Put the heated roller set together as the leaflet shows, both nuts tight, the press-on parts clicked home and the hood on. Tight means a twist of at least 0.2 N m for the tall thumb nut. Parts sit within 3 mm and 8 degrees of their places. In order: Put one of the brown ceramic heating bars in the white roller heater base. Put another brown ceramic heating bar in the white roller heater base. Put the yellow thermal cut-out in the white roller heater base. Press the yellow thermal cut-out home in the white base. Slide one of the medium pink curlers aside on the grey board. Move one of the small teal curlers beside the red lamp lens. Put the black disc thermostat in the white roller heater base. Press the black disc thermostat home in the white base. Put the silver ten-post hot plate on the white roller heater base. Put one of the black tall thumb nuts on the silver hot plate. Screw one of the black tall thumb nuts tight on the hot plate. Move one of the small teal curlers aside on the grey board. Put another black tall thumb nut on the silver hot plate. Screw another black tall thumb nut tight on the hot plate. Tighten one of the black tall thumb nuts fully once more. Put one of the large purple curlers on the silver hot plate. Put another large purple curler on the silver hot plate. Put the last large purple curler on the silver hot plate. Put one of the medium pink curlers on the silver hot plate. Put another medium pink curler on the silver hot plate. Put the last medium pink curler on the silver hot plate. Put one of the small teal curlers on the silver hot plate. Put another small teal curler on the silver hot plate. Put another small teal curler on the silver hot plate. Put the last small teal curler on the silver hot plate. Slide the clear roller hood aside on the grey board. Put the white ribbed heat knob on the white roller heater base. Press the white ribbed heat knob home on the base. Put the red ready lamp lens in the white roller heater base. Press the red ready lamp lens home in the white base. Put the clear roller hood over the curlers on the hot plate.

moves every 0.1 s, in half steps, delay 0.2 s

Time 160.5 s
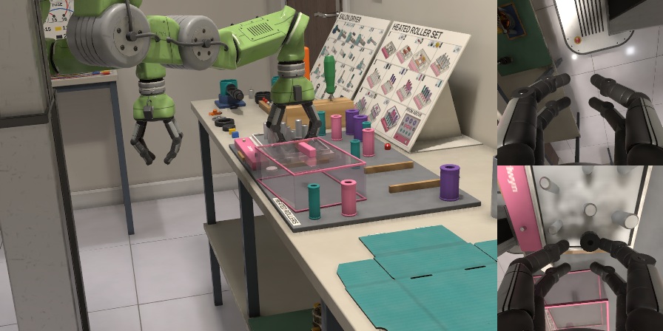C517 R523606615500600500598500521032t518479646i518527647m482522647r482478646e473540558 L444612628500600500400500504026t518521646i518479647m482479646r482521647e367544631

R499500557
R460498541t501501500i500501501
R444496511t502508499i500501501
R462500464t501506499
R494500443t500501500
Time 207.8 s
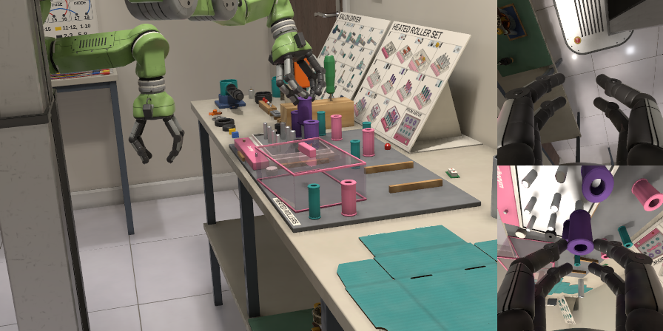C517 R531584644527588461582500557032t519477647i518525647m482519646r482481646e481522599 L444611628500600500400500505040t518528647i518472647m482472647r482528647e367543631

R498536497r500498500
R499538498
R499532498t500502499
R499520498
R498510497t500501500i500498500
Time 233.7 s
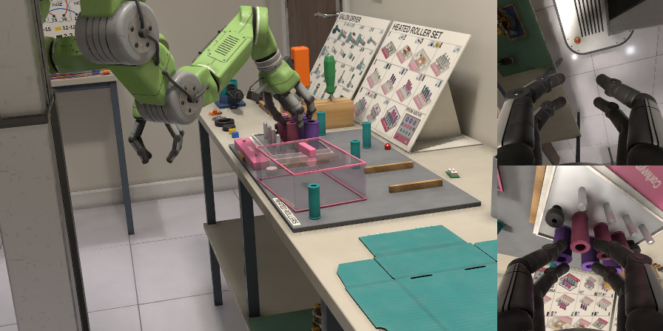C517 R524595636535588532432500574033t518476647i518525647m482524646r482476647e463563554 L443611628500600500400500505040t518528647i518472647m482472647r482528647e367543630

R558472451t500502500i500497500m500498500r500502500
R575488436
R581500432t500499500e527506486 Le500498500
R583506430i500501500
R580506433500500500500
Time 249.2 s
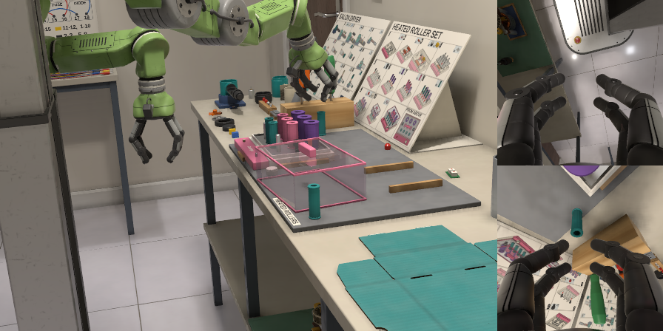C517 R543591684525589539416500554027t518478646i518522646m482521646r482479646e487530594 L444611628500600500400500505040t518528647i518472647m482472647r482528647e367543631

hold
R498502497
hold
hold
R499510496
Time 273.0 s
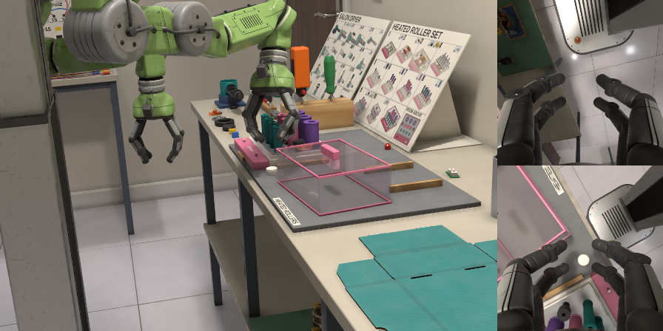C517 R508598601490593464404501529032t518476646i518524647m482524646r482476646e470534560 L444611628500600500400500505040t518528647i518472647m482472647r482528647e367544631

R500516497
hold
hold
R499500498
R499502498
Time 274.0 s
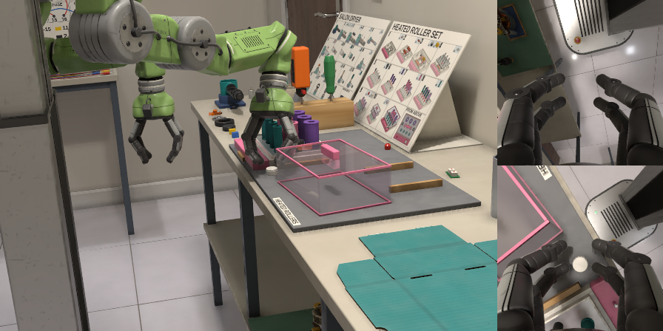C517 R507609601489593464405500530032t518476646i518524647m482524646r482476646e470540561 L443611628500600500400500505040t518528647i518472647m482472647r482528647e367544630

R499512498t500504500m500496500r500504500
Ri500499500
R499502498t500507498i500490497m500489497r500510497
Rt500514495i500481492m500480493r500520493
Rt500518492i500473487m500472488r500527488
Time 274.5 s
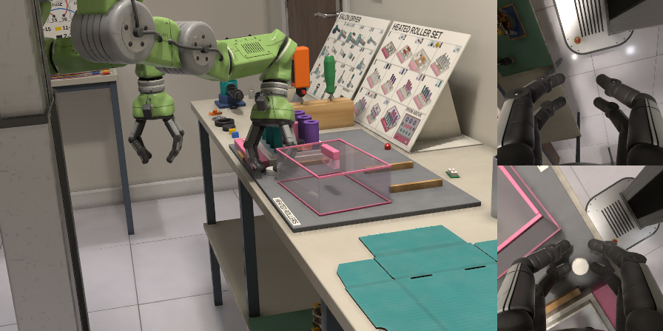C517 R507613601489593464405500530019t518481646i518517646m482520646r482481646e470543562 L443611628500600500400500505040t518528647i518472647m482472647r482528647e367544630

Rt500511495i500484492m500476490r500523490
Rt500491504i500514506m500499501r500500501
R500498497i500515506
R500486500r500500501
R496472505500504500500
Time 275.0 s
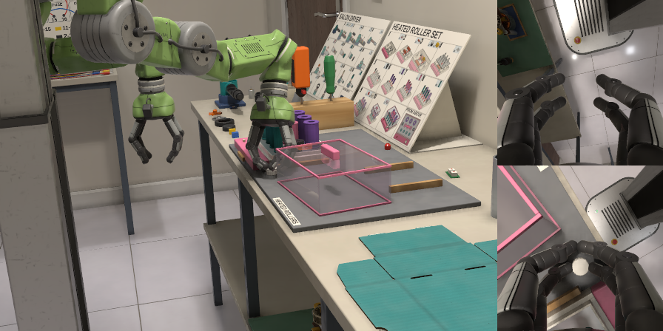C517 R507613601489593464405500530010t518485645i518512645m482519647r482481647e470543561 L443611628500600500400500505040t518528647i518472647m482472647r482528647e367544630

R488458524500520500500m500497499
R479452542500538500500m500497499r500503499
R474460556500550500500m500496499
R471474563500552500500r500504499e516476536
R472488560501546502500m500496499r500504499e512498531 Le501494509
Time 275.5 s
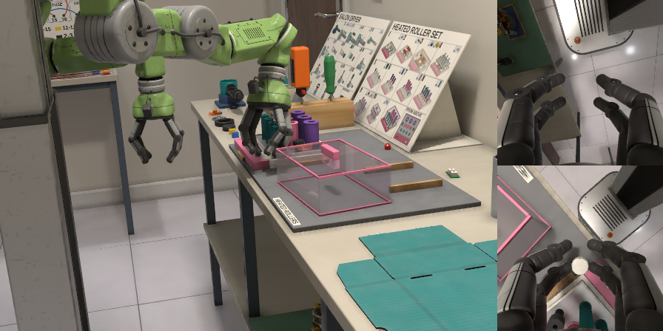C517 R502603610481593468415501553019t518483646i518517647m482519647r482481647e472533566 L443611628500600500400500505040t518528647i518472647m482472647r482528647e367544631

R475500548501536502500e509502526 Le501490509
R485510528500520500500m500496498r500505498e506504515 Le502488506
R496518508m500495498 Le502490506
R499512498503502500500r500505498 Le502490506
Rr500505498 Le502490506
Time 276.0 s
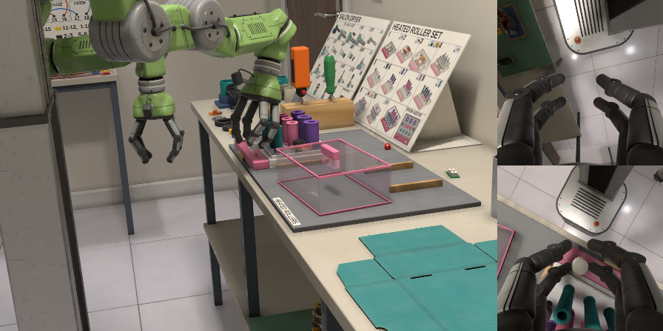C517 R497604621473592474432501574019t518483646i518517647m482519647r482481647e474534572 L444611628500600500400500505040t518528647i518472647m482472647r482528647e367544631

Le501490504
R500500497m500494498r500506498 Le501490504
Rr500506499 Le502490506
Le502490506
Le502490506
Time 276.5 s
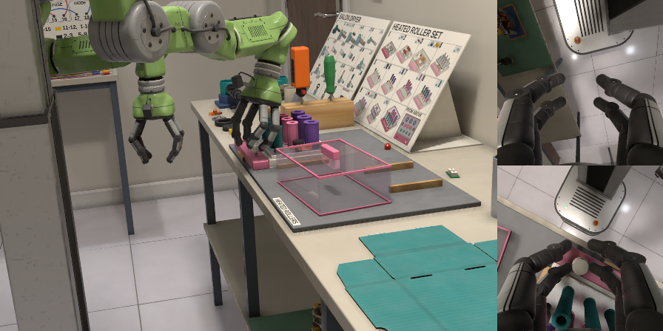C517 R497604621472593475433500574019t518483646i518517647m482519647r482481647e474534572 L443611628500600500400500505040t518528647i518472647m482472647r482528647e367544631

Rm500493498r500507498 Le502490506
Le502490506
Le502490506
Le502490506
Rr500508498 Le502490506
Rm500492498 Le502490506
Le502490506
R499500498r500508497
R500504500
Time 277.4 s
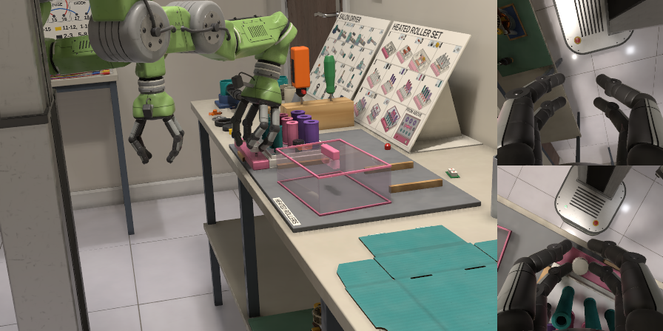C517 R497605621472593475433500574019t518483646i518517647m482519647r482482647e474534572 L443611628500600500400500505040t518528647i518472647m482472647r482528647e367544631

R500506500
R500506500m500491497
R500506500
R500508497r500508497
R500510497m500490497
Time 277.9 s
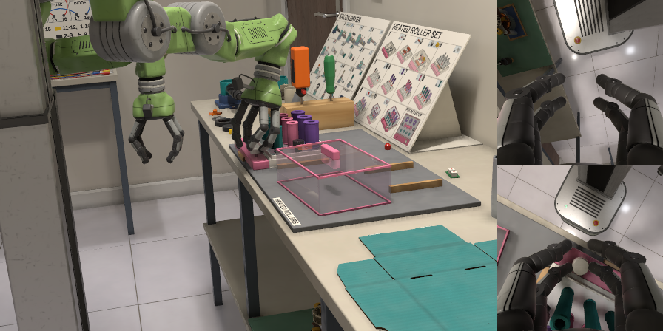C517 R497606621472593475433500574019t518483646i518517647m482519647r482482647e475535572 L444611628500600500400500505040t518528647i518472647m482472647r482528647e367544630

R499510498
R499506498
Rr500509497
Rr500510497
Rm500491497
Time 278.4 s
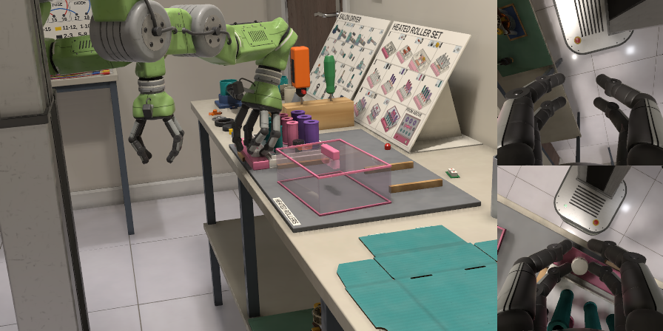C517 R497608621472593475433500574019t518483646i518517647m482518647r482481647e475536572 L443611628500600500400500505040t518528647i518472647m482472647r482528647e367544630

hold
Rt500494500i500506500m500497498r500504498
Rm500499498r500503498
Rm500500498r500503498
Rm500500499r500502498
R500492497m500501500r500501499
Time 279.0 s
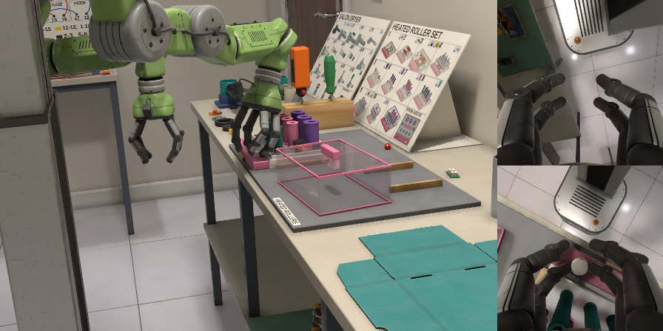C517 R497608621472593475433500574029t518477647i518522647m482518645r482481646e475536572 L443611628500600500400500505040t518528647i518472647m482472647r482528647e367544630

R501478494m500501500
R501474494m500502500r500499500
R499484496
R499492498m500502501r500498501
Rm500502501r500497501
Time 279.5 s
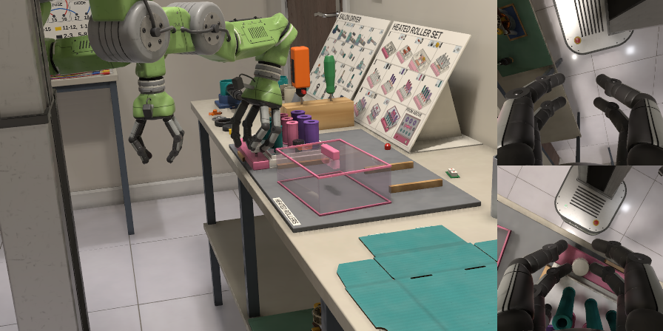C517 R497605620472593475433500574030t518477646i518523647m482521645r482480645e474535571 L444611628500600500400500505040t518528647i518472647m482472647r482528647e367544630

Rm500502501r500497501
hold
Rt500505500i500494500m500496500r500505500
Rt500511500i500489500m500490500r500511500
Rt500512500i500488500m500489500r500511500
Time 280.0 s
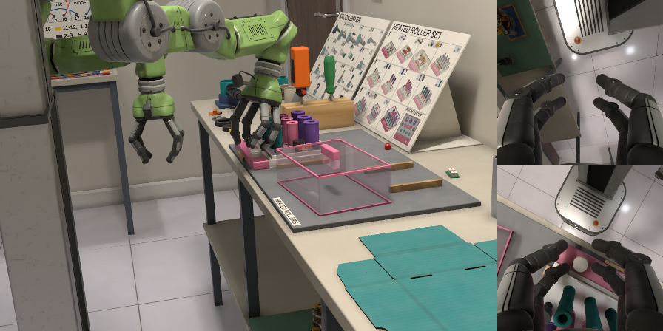C517 R497604621472593475433500574028t518478646i518522647m482522646r482478646e474534572 L444611628500600500400500505040t518528647i518472647m482472647r482528647e367544630

Rt500504499i500494498m500495499r500505499
R500498497t500514494i500479491m500480491r500520491
Rt500502500i500498500m500497500r500502500
Rt500506498i500491497m500491497r500509497
Rt500497502i500505503m500505503r500495503
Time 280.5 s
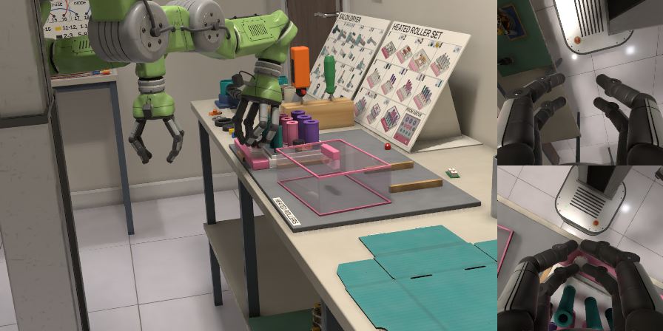C517 R497604620472593475433500574000t518492644i518505644m482507643r482494643e474534571 L444611628500600500400500505040t518528647i518472647m482472647r482528647e367544630

R499502498t500501500i500498500m500498500r500502500
R499508498i500500501m500500501r500500501
R498512497t500498501i500503501m500502501r500497501
R499512496
R498518494t500498501m500504502r500496502
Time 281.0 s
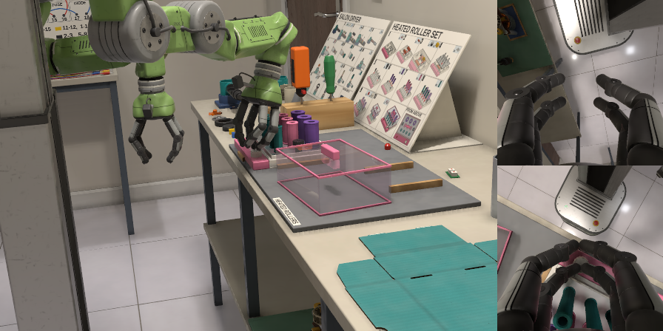C517 R497605621473593475433500574000t518491646i518507645m482508645r482493645e474535572 L443611628500600500400500505040t518528647i518472647m482472647r482528647e367544630

R495522494i500502501r500495503
Rm500505503
R497522492r500494504
Rm500506504
Rm500507505r500493505
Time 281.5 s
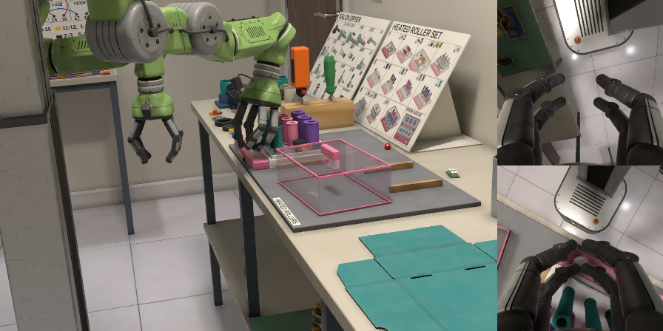C517 R497605621474594476433500574005t518489647i518510647m482508644r482493644e474535571 L443611628500600500400500505040t518528647i518472647m482472647r482528647e367544630

Rr500492505
R498508494497500502500m500508505r500491505
R499484496498500501500m500509505
R508452497500502500500t500495500i500506500m500516504r500484504
R521422502502504496500t500492500i500509500m500511500r500489500
R542422507507508490500m500504498r500496498
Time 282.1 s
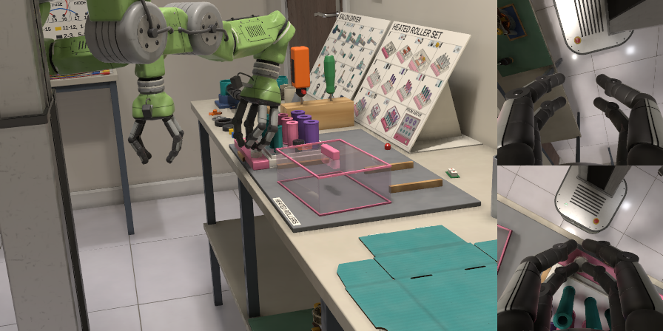C517 R497604620474594476433500574005t518489647i518511647m482512649r482487648e473535570 L443611628500600500400500505040t518528647i518472647m482472647r482528647e367544630

R567442514512512486500t500496500i500504500m500499497r500501497
R587466519516514481500
R598486520517516476500
R600500519517518473500r500501500e526532501 Le500498500
R598506520517518473500
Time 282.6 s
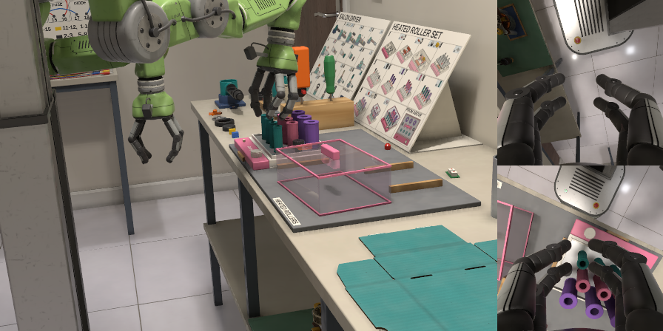C517 R512588624483598487439500579021t518481647i518519647m482519647r482480647e477528570 L443611628500600500400500505040t518528647i518472647m482472647r482528647e367544631

R598508520518520470500
R598506520518520467500
R597508522517520466500
R597508522515520467500
R597510522514518465500
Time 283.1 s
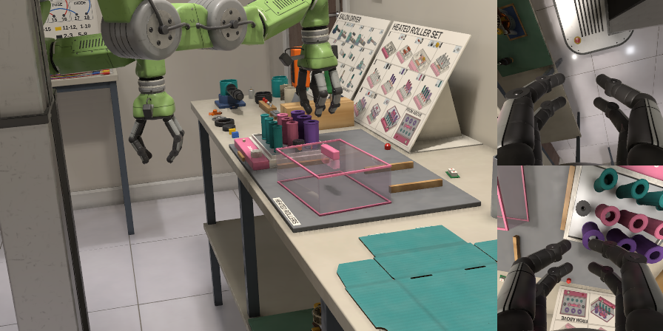C517 R543589631510599504456500590021t518481647i518519647m482519647r482481647e486535572 L444611628500600500400500505040t518528647i518472647m482472647r482528647e367544631

R598510523513518466500
R595518523511516467500
R591530521511516470500
R573544516509514474500
R547554511506508481500
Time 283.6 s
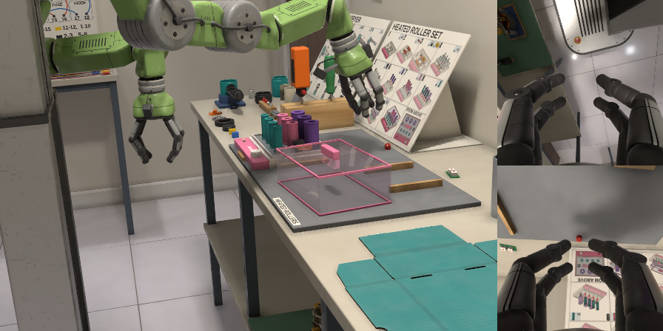C517 R570593638538592510473501596021t518481647i518519647m482519647r482481647e494535577 L444611628500600500400500505040t518528647i518472647m482472647r482528647e367544631

R523552505503504488500
R507540500
R499524498
hold
hold
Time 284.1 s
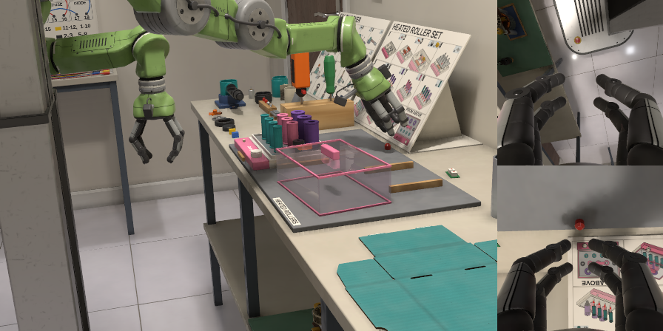C517 R580605640548587510479501598021t518481647i518519647m482519647r482481647e497535580 L444611628500600500400500505040t518528647i518472647m482472647r482528647e367544631

hold
hold
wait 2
R497498500
hold
hold
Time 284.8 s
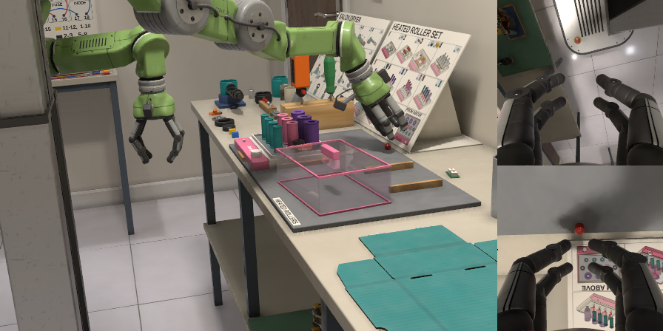C517 R580606640549587510479500598021t518481647i518519647m482519647r482481647e497536580 L444611628500600500400500505040t518528647i518472647m482472647r482528647e367544630

hold
R499508496
R499520496
R499526496
R498524497t500503500i500497500m500497500r500503500
R499516498t500505500i500495500m500495500r500505500
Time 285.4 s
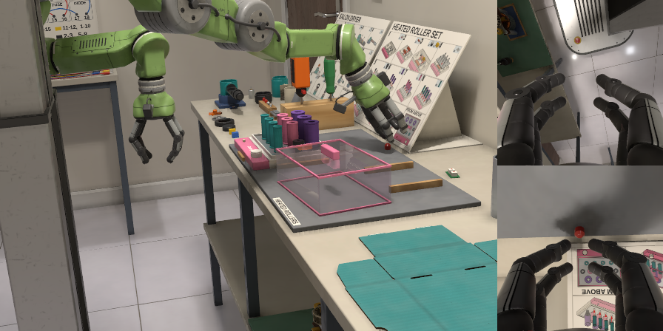C517 R580608640549587510479500598021t518481647i518519647m482519647r482481647e497536580 L444611628500600500400500505040t518528647i518472647m482472647r482528647e367544630

R499510498t500505500i500495500r500505500
Rt500501499i500498499m500498499r500502499
R498502497t500507497i500490496m500491496r500510496
Rt500513495i500481492m500482492r500518492
Rt500518492i500473487m500475488r500525488
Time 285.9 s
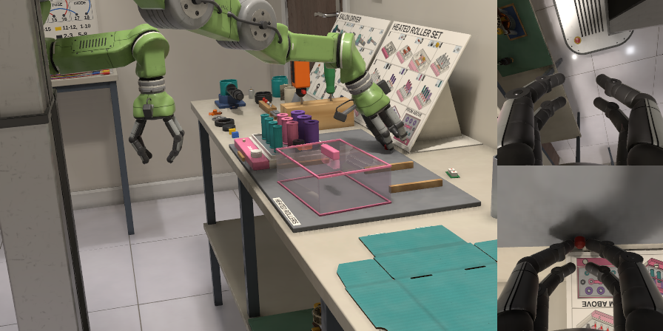C517 R580613640549587511479500598013t518485646i518515646m482514646r482486646e498535581 L444611628500600500400500505040t518528647i518472647m482472647r482528647e367544631

R498496497t500519491i500471485m500479489r500521489 L499502498
R498480497t500517492i500473487m500482491r500518491 L499512498
R497458500t500514494i500479490m500487494r500513494 L498524497
R484432502500502500500t500509496i500487495m500493497r500507497 L498544497
R465414506500504500500t500494503i500508503m500507503r500493503 L497562500
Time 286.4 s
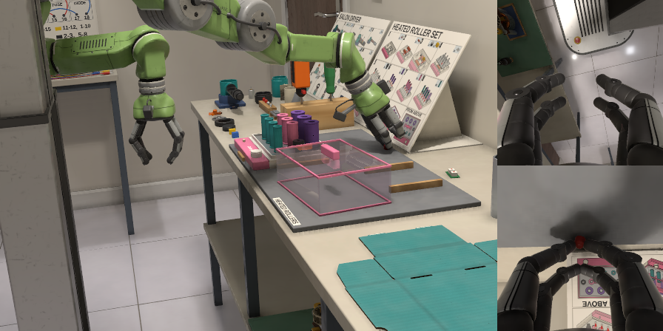C517 R580610640549587511479500598000t518493644i518505643m482506643r482495643e497536580 L444613628500600500400500505040t518528647i518472647m482472647r482528647e367545630

R437422511500506500500i500508503m500507503r500493503 L497570500
R432446512500506500500i500507503 L499556498
R462476505 L499526498
R491494501m500501501
R500500500
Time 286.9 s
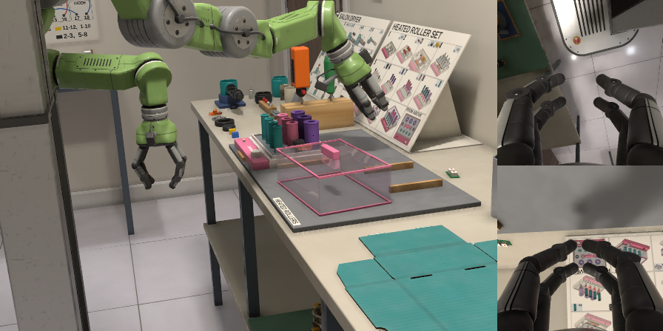C517 R568593642549587509482500598008t518488646i518512646m482512646r482489646e488538578 L443628628500600500400500505040t518528647i518472647m482472647r482528647e369548630

R500500497t500498500i500502500m500501500r500498500
R496502491501502504500t500493500i500507500m500507500r500492500
R489506481500502510500t500493500i500507500
R482514468496506522500
R478520456494510536500
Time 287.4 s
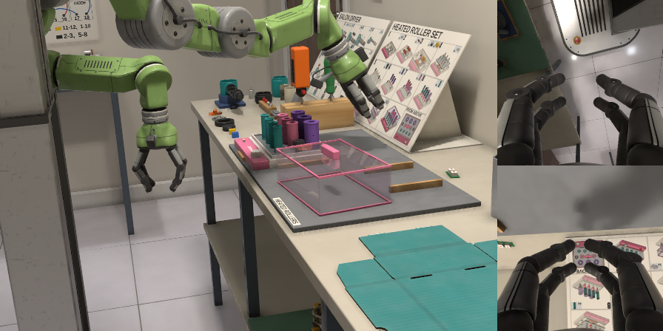C517 R567594642547588508483500599016t518483646i518516647m482516646r482484646e488538577 L444628628500600500400500505040t518528647i518472647m482472647r482528647e369548630

R479524451494510543500
R477528448495512545500
R478530452496512542500
R482528461497508537500 L499500498
R487524475499506526500
